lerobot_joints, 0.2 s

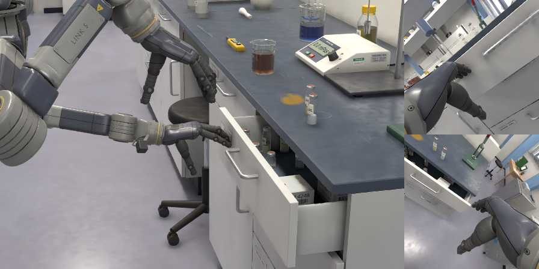R joints 81 78 -53 118 76 -97 27, 405 -332 341, 0 0 -100, 100 0 0, 96, tips 15 -12 123, 21 106 124, 4 106 125, -13 107 122, -28 104 102. L joints -30 0 6 84 -67 -18 68, 556 58 42, 65 -6 -76, -75 11 -65, 96, tips 15 12 123, 21 -106 124, 4 -106 125, -12 -105 122, -28 -104 102. Torso joints 558. Camera 202 -1512 724, 19 91 -36, 98 -21 0
{"right_j1.pos": 80.5, "right_j2.pos": 77.7, "right_j3.pos": -52.5, "right_j4.pos": 117.9, "right_j5.pos": 76.1, "right_j6.pos": -96.7, "right_j7.pos": 27.2, "right_grip.pos": 100, "right_thumb_x.pos": 14.9, "right_thumb_y.pos": -12.0, "right_thumb_z.pos": 123.1, "right_index_x.pos": 21.1, "right_index_y.pos": 105.6, "right_index_z.pos": 124.2, "right_middle_x.pos": 3.9, "right_middle_y.pos": 106.3, "right_middle_z.pos": 125.3, "right_ring_x.pos": -12.6, "right_ring_y.pos": 106.7, "right_ring_z.pos": 121.6, "right_little_x.pos": -28.1, "right_little_y.pos": 104.3, "right_little_z.pos": 102.2, "left_j1.pos": -29.8, "left_j2.pos": 0.4, "left_j3.pos": 6.5, "left_j4.pos": 83.6, "left_j5.pos": -66.9, "left_j6.pos": -17.6, "left_j7.pos": 68.3, "left_grip.pos": 100, "left_thumb_x.pos": 15.1, "left_thumb_y.pos": 12.1, "left_thumb_z.pos": 123.0, "left_index_x.pos": 21.1, "left_index_y.pos": -105.7, "left_index_z.pos": 124.0, "left_middle_x.pos": 4.0, "left_middle_y.pos": -105.8, "left_middle_z.pos": 125.1, "left_ring_x.pos": -12.2, "left_ring_y.pos": -104.9, "left_ring_z.pos": 122.3, "left_little_x.pos": -28.1, "left_little_y.pos": -104.4, "left_little_z.pos": 102.2, "t1.pos": 558.3}

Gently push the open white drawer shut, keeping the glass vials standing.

{"right_j1.pos": 80.4, "right_j2.pos": 77.7, "right_j3.pos": -52.7, "right_j4.pos": 117.8, "right_j5.pos": 76.0, "right_j6.pos": -96.7, "right_j7.pos": 27.2, "right_grip.pos": 100, "right_thumb_x.pos": 14.9, "right_thumb_y.pos": -12.0, "right_thumb_z.pos": 123.1, "right_index_x.pos": 21.1, "right_index_y.pos": 105.6, "right_index_z.pos": 124.3, "right_middle_x.pos": 3.9, "right_middle_y.pos": 106.3, "right_middle_z.pos": 125.3, "right_ring_x.pos": -12.6, "right_ring_y.pos": 106.7, "right_ring_z.pos": 121.6, "right_little_x.pos": -28.1, "right_little_y.pos": 104.3, "right_little_z.pos": 102.2, "left_j1.pos": -26.9, "left_j2.pos": 8.0, "left_j3.pos": 8.1, "left_j4.pos": 76.2, "left_j5.pos": -60.6, "left_j6.pos": -13.7, "left_j7.pos": 60.2, "left_grip.pos": 100, "left_thumb_x.pos": 15.1, "left_thumb_y.pos": 12.0, "left_thumb_z.pos": 123.1, "left_index_x.pos": 21.0, "left_index_y.pos": -106.1, "left_index_z.pos": 124.7, "left_middle_x.pos": 4.0, "left_middle_y.pos": -113.6, "left_middle_z.pos": 124.2, "left_ring_x.pos": -13.4, "left_ring_y.pos": -116.1, "left_ring_z.pos": 118.5, "left_little_x.pos": -28.1, "left_little_y.pos": -104.4, "left_little_z.pos": 102.2, "t1.pos": 558.4}
